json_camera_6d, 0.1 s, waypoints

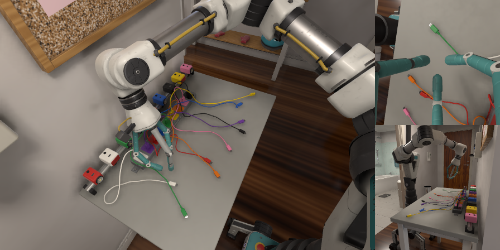R -60 112 584, 30 80 52, -61 -26 75, 26, tips 0 -19 199, 17 10 200, -17 10 199. Base. Camera 681, -4 -62 -79
{"arm": {"position": [-0.060, 0.112, 0.584], "rotation": [-0.738, 0.540, -0.405, -0.605, -0.263, 0.751], "gripper": 0.026, "thumb": [0.000, -0.019, 0.199], "index": [0.017, 0.010, 0.200], "middle": [-0.017, 0.010, 0.199]}, "base": [0.000, 0.000, 0.000]}

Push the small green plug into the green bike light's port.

{"arm": {"position": [-0.057, 0.157, 0.566], "rotation": [-0.779, 0.503, -0.374, -0.509, -0.159, 0.846], "gripper": 0.026, "thumb": [0.000, -0.019, 0.199], "index": [0.017, 0.010, 0.200], "middle": [-0.016, 0.009, 0.199]}, "base": [0.000, 0.000, 0.000]}
